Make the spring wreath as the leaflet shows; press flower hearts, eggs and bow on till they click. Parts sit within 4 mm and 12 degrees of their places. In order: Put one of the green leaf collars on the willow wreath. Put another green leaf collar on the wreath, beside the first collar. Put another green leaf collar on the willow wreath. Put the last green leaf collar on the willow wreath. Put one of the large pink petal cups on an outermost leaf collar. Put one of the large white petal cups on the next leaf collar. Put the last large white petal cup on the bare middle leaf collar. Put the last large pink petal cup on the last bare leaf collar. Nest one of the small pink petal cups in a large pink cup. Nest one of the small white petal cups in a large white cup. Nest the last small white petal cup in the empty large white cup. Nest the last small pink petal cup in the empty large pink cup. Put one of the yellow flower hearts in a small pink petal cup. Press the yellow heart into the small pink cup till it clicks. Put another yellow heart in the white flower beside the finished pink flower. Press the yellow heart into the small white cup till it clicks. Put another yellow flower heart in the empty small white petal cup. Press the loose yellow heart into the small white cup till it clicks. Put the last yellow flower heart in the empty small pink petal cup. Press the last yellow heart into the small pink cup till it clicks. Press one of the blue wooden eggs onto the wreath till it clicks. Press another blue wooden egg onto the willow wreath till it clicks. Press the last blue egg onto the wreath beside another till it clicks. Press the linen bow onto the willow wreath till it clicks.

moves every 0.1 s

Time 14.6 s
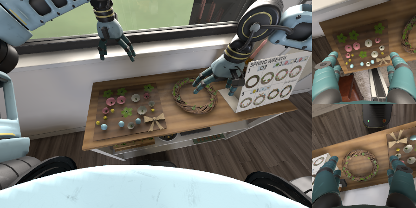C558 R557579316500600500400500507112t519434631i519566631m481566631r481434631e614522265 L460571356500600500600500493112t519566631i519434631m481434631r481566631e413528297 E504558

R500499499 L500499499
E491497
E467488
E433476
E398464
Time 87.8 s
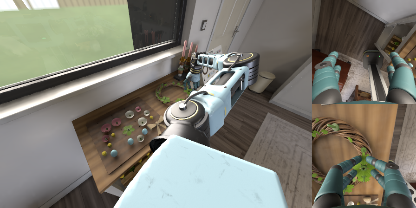C545 R564619403500600500564500424008t519488630i519512630m481524631r481475631e571544330 L369575230500600500539500592112t519566631i519434631m481434631r481566631e410533166 E433545

R518509514
R514511510
R508511506
R504510502
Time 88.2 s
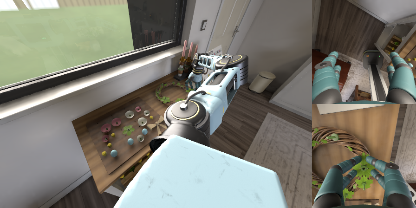C545 R569622407500600499564500423008t519487630i519512630m481524631r481475630e568547333 L369575230500600500539500592112t519566631i519434631m481434631r481566631e409533166 E433545

R501509500
R501507499
hold
hold
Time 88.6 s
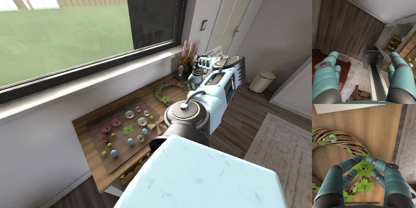C545 R569625407500600500564500423008t519487630i519512630m481524631r481475630e567548334 L369575230500600500539500592112t519566631i519434631m481434631r481566631e410533166 E433545

hold
hold
R501505499
R501511499
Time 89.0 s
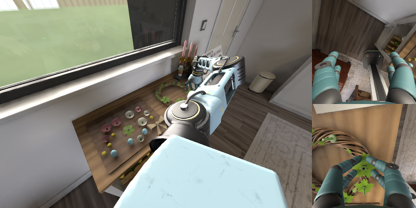C545 R569626407500600500564500423008t519487630i519512630m481524631r481475630e567548334 L369575230500600500539500592112t519566631i519434631m481434631r481566631e410533166 E433545

R500516499
R500517499
R500514498
R501511499
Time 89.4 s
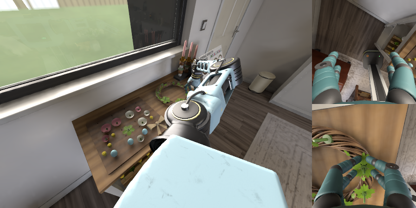C545 R569631407500600500564500423008t519488630i519512630m481524631r481475630e566550335 L369575230500600500539500592112t519566631i519434631m481434631r481566631e410533166 E433545

hold
hold
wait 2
Ri500491496
Rt500500499i500497498m500493498r500506499
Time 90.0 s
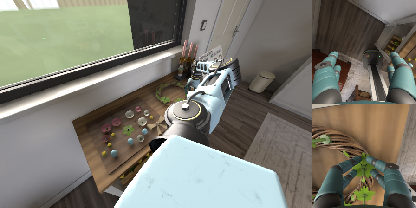C545 R569632407500600500564500423008t519487630i519512630m481524631r481475630e565550336 L369575230500600500539500592112t519566631i519434631m481434631r481566631e410533166 E433545

Rt500490501i500510500m500501500r500499500
Rt500482501i500518501m500507500r500494501
Rt499483501i500519501m500508500
Ri500513501m500508501r500493501
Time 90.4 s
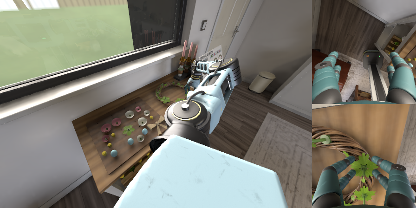C545 R569632408500600500564500423040t519471631i519527631m481529631r481471631e565550336 L369575230500600500539500592112t519566631i519434631m481434631r481566631e410533166 E433545

Rm500504500r500496500
R500499498t500499500m500501500r500499500
hold
R500498498
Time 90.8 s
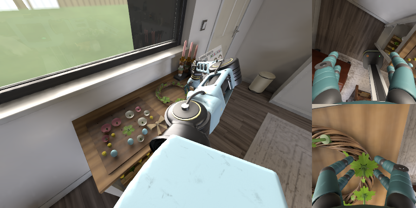C545 R569632407500600500564500423046t518469631i519531631m481531631r481469631e565550336 L369575230500600500539500592112t519566631i519434631m481434631r481566631e410533166 E433545

R500495499
R500486499
R500474498
R496458495500504500500e510485489
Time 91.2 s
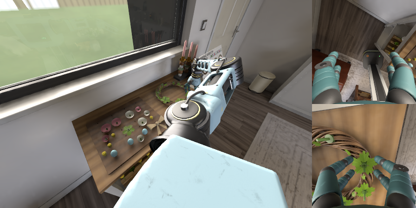C545 R569628407500600500564500423046t518469631i519531631m481531631r481469631e566549335 L369575230500600500539500592112t519566631i519434631m481434631r481566631e410533166 E433545

R490447491500509501500e514482484
R474452482500515501500
R458464472500520500500
R445480465500523500500
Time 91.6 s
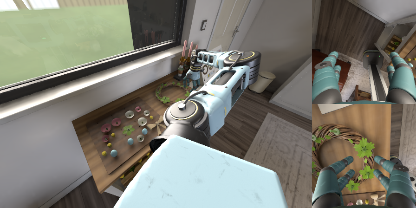C545 R560614402500600501551500414046t518469631i519531631m481531631r481469631e571542329 L369575230500600500539500592112t519566631i519434631m481434631r481566631e409533166 E433545

R439491460500525500500
R436498459499525501500
R436501457499525501500e502488493
R436502457499525502500
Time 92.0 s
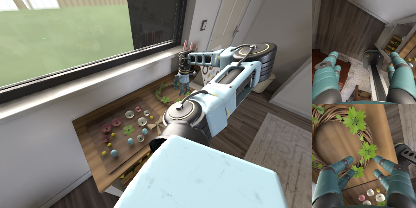C545 R541613390501600501526501403046t518469631i519531631m481531631r481469631e573536324 L369575230500600500539500592112t519566631i519434631m481434631r481566631e410533166 E433545

R436502457499526502500
R436503458499526501500
R435503457499526501500
R435503458499526501500e487501515
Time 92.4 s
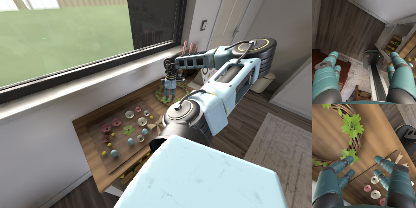C545 R521614378501600501498501400046t518469631i519531631m481531631r481469631e571533325 L369575230500600500539500592112t519566631i519434631m481434631r481566631e410533166 E433545

R435504457499525501500e485506519
R436506458499525501500e482510523
R436508458499525501500e478513527
R437511458500526501500e473518530
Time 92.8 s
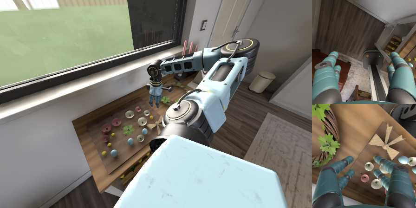C545 R500616365501600500471501404046t518469631i519531631m481531631r481469631e566535332 L369575230500600500539500592112t519566631i519434631m481434631r481566631e410532166 E433545

R437512458500526501500
R437514458500525501500
R437515459500525501500
R438516459500525502500
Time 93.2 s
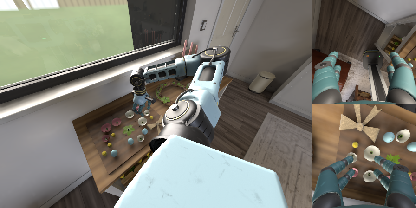C545 R480620352501600500446501416046t518469631i519531631m481531631r481469631e555543342 L370575230500600500539500592112t519566631i519434631m481434631r481566631e410532166 E433545

R439516460500525502500
R444515463500523501500
R451513467500519501500
R462510474500513501500
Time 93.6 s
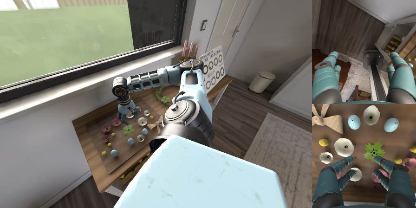C545 R463625341501600500427501431046t518469631i519531631m481531631r481469631e540557350 L370575230500600500539500592112t519566631i519434631m481434631r481566631e410532166 E433545

R473507481
R484503488
hold
R498500497
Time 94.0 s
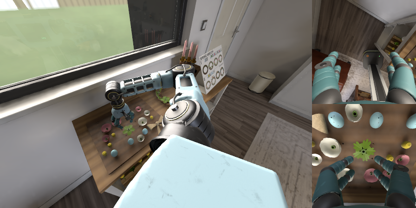C545 R457627338500600500425500434046t518469631i519531631m481531631r481469631e532563351 L370575230500600500539500592112t519566631i519434631m481434631r481566631e410532166 E433545

hold
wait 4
R502500500
hold
hold
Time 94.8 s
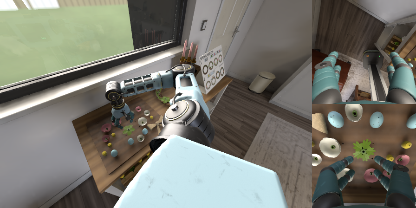C545 R458627338500600500425500434046t518469631i519531631m481531631r481469631e533562351 L370575230500600500539500592112t519566631i519434631m481434631r481566631e410532166 E433545

R501499499
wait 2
R501508499t500512500i500488500m500488500r500512500
R502516499
R503525499t500511500i500489500m500488500r500511500
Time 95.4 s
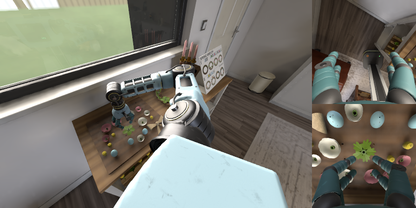C545 R458629338500600500425500434030t518477631i519524631m481524631r481476631e532563351 L370575230500600500539500592112t519566631i519434631m481434631r481566631e410532166 E433545

R502528499t500503500i500495499m500495499r500506499
R502525499t500502500i500497500m500497500r500503500
R501518499t500503499i500495499m500496499r500505499
R501510499t501500500i500500501m500501500r500501500
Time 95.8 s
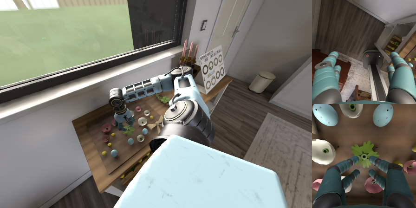C545 R458637338500600500425500434020t518482631i519518631m481518631r481482631e532565350 L370575230500600500539500592112t519566631i519434631m481434631r481566631e410532166 E433545

Rt500500501i500500501m500500501
Ri500501500
R501500499
hold
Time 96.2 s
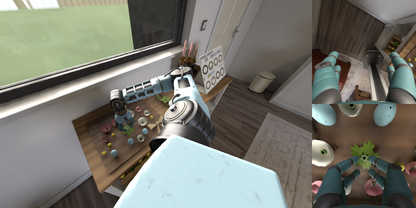C545 R458638338500600500425500434020t518482632i519518631m481518632r481483631e532566350 L370575230500600500539500592112t519566631i519434631m481434631r481566631e410532166 E433545

Rt500500499
Rt500507499i500495500m500494499r500504500
Rt500506499
Rt500505500m500494500r500504500
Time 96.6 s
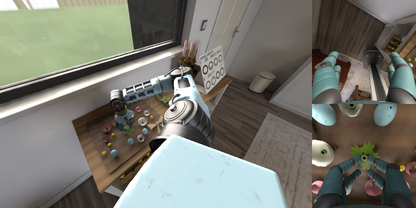C545 R458638338500600500425500434011t518487631i519514631m481514631r481486631e532565350 L370575230500600500539500592112t519566631i519434631m481434631r481566631e410532166 E433545

Rt500504500i500495500m500495500r500504500
Rt500504500i500495500m500495500r500504500
Rt500505500i500495500m500495500r500504500
Rt500499500i500501500m500495500r500504500
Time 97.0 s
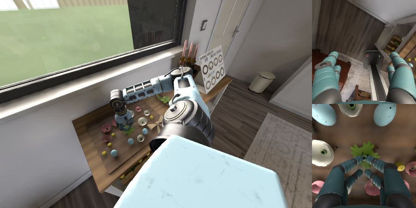C545 R458638338500600500425500434004t518491631i519511632m481509631r481490631e532565351 L370575230500600500539500592112t519566631i519434631m481434631r481566631e410532166 E433545

Rm500495500r500504500
Rr500504500
Rr500505500
Rt500503499i500494498m500496498r500504498
Rt500506498i500490497m500492496r500507496
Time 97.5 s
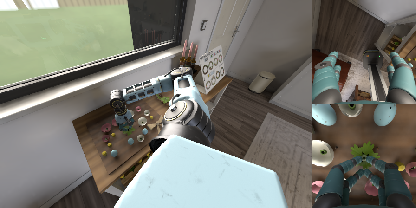C545 R458638338500600500425500434005t518490631i519511631m481506631r481493631e532565350 L370575230500600500539500592112t519566631i519434631m481434631r481566631e410532166 E433545

R501496499
R501490499t500505498i500492497m500491496r500508496
R500480499t500504498i500494497m500490495r500509496
R500468499t500505498i500492496m500489494r500510495
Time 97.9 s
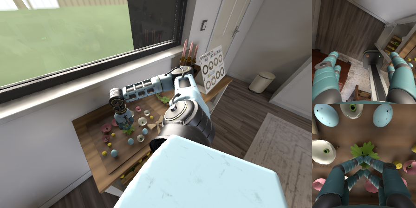C545 R458635338500600500425500434000t518492630i519507630m481505631r481493630e532565350 L370575230500600500539500592112t519566631i519434631m481434631r481566631e410532166 E433545

R500463499t500506498i500491496m500488494r500511495
R501465499
R501474499
hold
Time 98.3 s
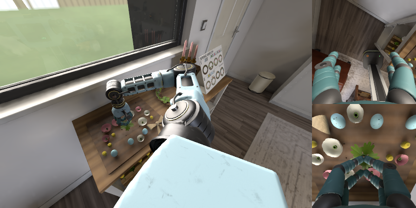C545 R458625338500600500425500434000t518493630i519507630m481504630r481493630e533562351 L370575230500600500539500592112t519566631i519434631m481434631r481566631e410532166 E433545

hold
hold
hold
R509497507500496500500
R519494516500493500500
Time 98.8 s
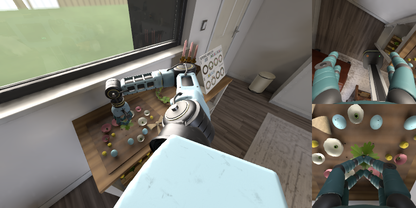C545 R458624338500600500425500434000t518493630i519507630m481504630r481493630e534561351 L370575230500600500539500592112t519566631i519434631m481434631r481566631e410532166 E433545

R533490530500487500500
R545488540500483500500
R552486547500479500500
R556486549500478500500e543465480
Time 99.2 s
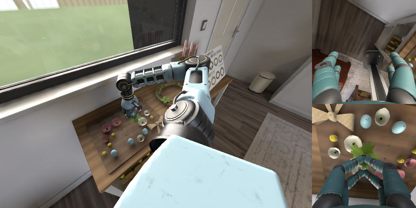C545 R470621349500600500437500422000t518493630i519507630m481504630r481493630e546551348 L370575230500600500539500592112t519566631i519434631m481434631r481566631e410532166 E433545

R557488550500478499500e540469478
R557491551500478499500
R558494551500478499500
R558496551501477500500
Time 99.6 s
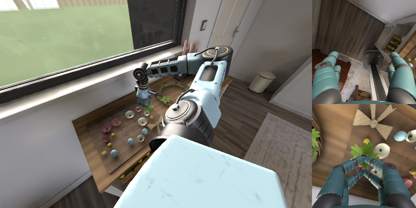C545 R486618363500600499455499411000t518493630i519507630m481504630r481493630e557542341 L370575230500600500539500592112t519566631i519434631m481434631r481566631e410532166 E433545

R558497551501477500500
R558498551501477500500
R558499551501477499500
R558499551501477499500e506502496
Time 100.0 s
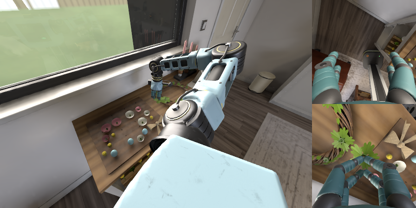C545 R506617382499600499481499402000t518493630i519507630m481504630r481493630e562537336 L370575230500600500539500592112t519566631i519434631m481434631r481566631e410532166 E433545

R558499551501477499500e503507500
R557499551501478499500
R557499551501478499500
R556501550501477500500
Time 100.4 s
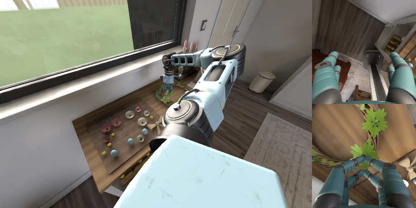C545 R524618398500600499505499400000t518493630i519507630m481504630r481493630e563540336 L369575230500600500539500592112t519566631i519434631m481434631r481566631e410533166 E433545

R553509546501477500500
R546521541501478499500
R532535528502480499500
R518545516502482499500
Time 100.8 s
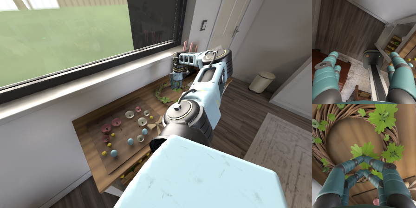C545 R539623412499600499529499404000t518493630i519507630m481504630r481493630e557546341 L369575230500600500539500592112t519566631i519434631m481434631r481566631e410533166 E433545

R507547506502487499500
R502542501
R500532499
R499523498
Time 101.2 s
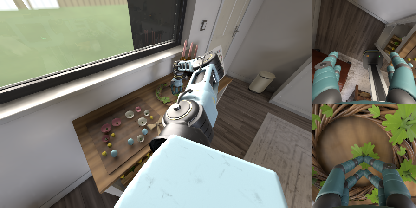C545 R541637414500600500539500408000t518493630i519507630m481504630r481493630e552551344 L369575230500600500539500592112t519566631i519434631m481434631r481566631e410533166 E433545

R500513498
hold
hold
hold
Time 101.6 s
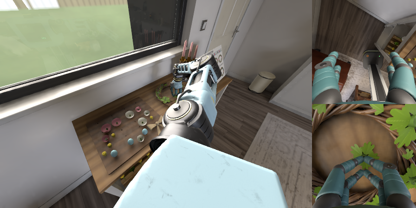C545 R541640414500600500540500408000t518493630i519507630m481504630r481493630e551552345 L369575230500600500539500592112t519566631i519434631m481434631r481566631e410533166 E433545

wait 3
R499499498
hold
R499499498
hold
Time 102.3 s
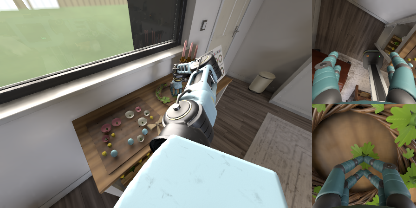C545 R541640414500600500540500408000t518493630i519507630m481504630r481493630e551552345 L369575230500600500539500592112t519566631i519434631m481434631r481566631e410533166 E433545

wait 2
Rt500503498i500494497m500492496r500508496
Rt500491500i500506500m500506499r500495499
Rt500479501i500521501m500523501r500479501
Rt500475502i500526502m500528501r500475501
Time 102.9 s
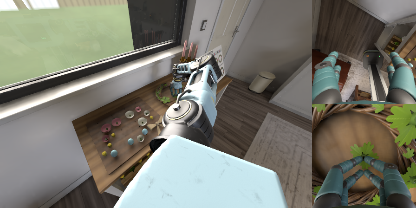C545 R541640414500600500540500408011t518485630i519512630m481510630r481488630e551552345 L369575230500600500539500592112t519566631i519434631m481434631r481566631e410533166 E433545

Rt500482501m500523501r500479501
Rr500488500
hold
hold
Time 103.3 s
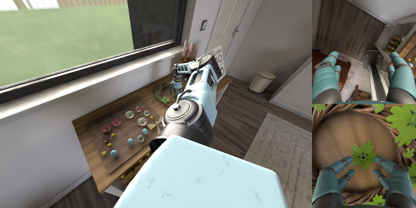C545 R541640414500600500540500408049t518467631i519532631m481533631r481467631e551552345 L369575230500600500539500592112t519566631i519434631m481434631r481566631e410533166 E433545

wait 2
R500498499
R500497499
R501492499
R501484499
R501477499500502500500
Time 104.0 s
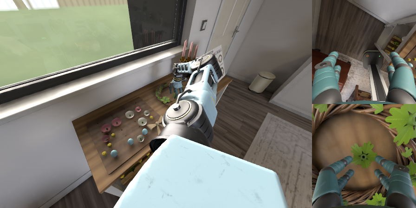C545 R541639414500600500540500408049t518467631i519532631m481533631r481467631e552551345 L369575230500600500539500592112t519566631i519434631m481434631r481566631e410533166 E433545

R501471499500507500500
R503472499500512500500
R507478500500517500500e507496495
R510487501500519501500
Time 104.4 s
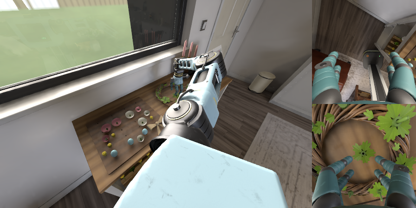C545 R541630414501600500530500405049t518467631i519532631m481533631r481467631e555548343 L369575230500600500539500592112t519566631i519434631m481434631r481566631e410533166 E433545

R514494502500521501500
R516499503500520500500
R516500503500518500500
R513500502500513500500
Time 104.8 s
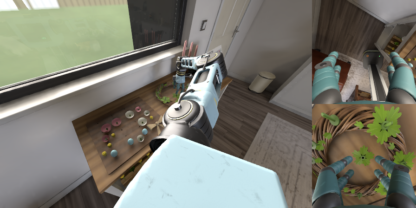C545 R546629415500600500508500400049t518467631i519532631m481533631r481467631e555549343 L369575230500600500539500592112t519566631i519434631m481434631r481566631e410533166 E433545

hold
hold
hold
hold
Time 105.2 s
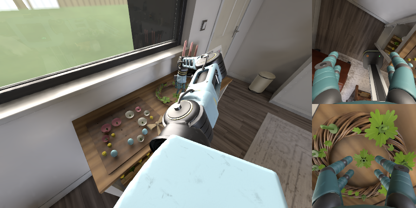C545 R548629416500600500502500400049t518467631i519532631m481533631r481467631e555549343 L369575230500600500539500592112t519566631i519434631m481434631r481566631e410533166 E433545

R500508499
R500518499
R500527499
R500530500
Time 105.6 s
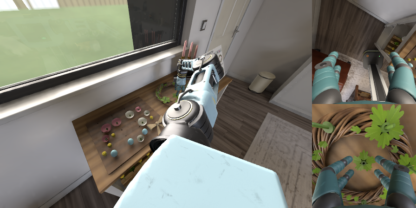C545 R547635416500600500502500400049t518467631i519532631m481533631r481467631e553551344 L369575230500600500539500592112t519566631i519434631m481434631r481566631e410533166 E433545

R500526499
R500520499
hold
hold
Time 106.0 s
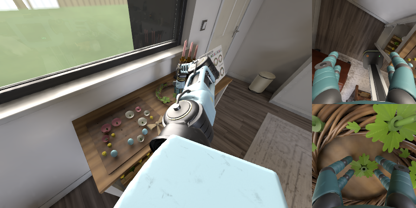C545 R547641416500600500502500400049t518467631i519532631m481533631r481467631e550554346 L369575230500600500539500592112t519566631i519434631m481434631r481566631e410533166 E433545

R501501499
hold
hold
hold
Rt500505500i500495500m500495500r500505500
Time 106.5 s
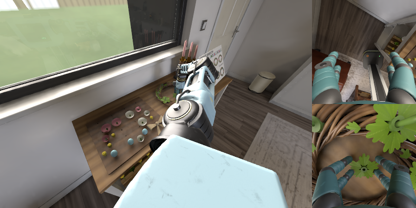C545 R547642416500600500502500400049t518467631i519532631m481533631r481467631e549554346 L369575230500600500539500592112t519566631i519434631m481434631r481566631e410533166 E433545

hold
Rt500505500i500495500m500495500r500505500
Rt500505500i500495500m500494500r500505500
Rt500505500i500494500r500502500
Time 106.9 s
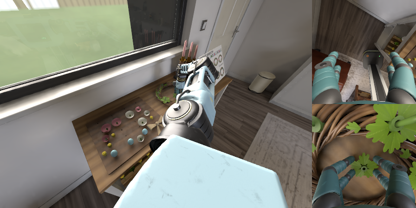C545 R547642416500600500502500400039t518473631i519527631m481529631r481471631e549554346 L369575230500600500539500592112t519566631i519434631m481434631r481566631e410533166 E433545

Rt500505500m500500499r500500499
Rt500500499i500494500
Rt500499500i500494500
Rt500498500i500494500
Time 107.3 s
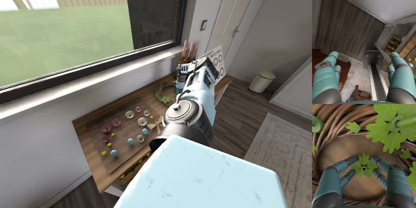C545 R547642416500600500502500400029t518475631i519521631m481529631r481471631e549554346 L369575230500600500539500592112t519566631i519434631m481434631r481566631e410533166 E433545

Ri500494499r500499500
Ri500494500
Ri500495500
Ri500495500
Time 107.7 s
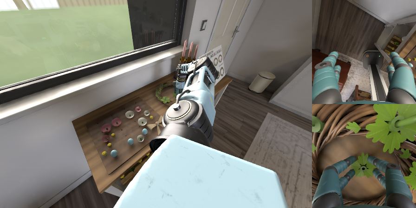C545 R547642416500600500502500400024t518474631i519515631m481529631r481470631e549554346 L369575230500600500539500592112t519566631i519434631m481434631r481566631e410533166 E433545

Rt500502500i500498499m500498500r500503500
Rt500506499i500494497m500492499r500508499
Ri500494497r500509499
Rt500506499i500493498m500491499r500509499
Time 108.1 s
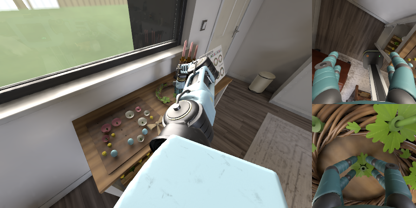C545 R547642416500600500502500400015t518479630i519510629m481525630r481473630e549554346 L369575230500600500539500592112t519566631i519434631m481434631r481566631e410533166 E433545

Rt500505499i500493498m500492499r500509499
Rt500505499i500492498m500491498r500510498
Ri500491496m500490497r500512497
R500497499t500503499m500490497r500513497
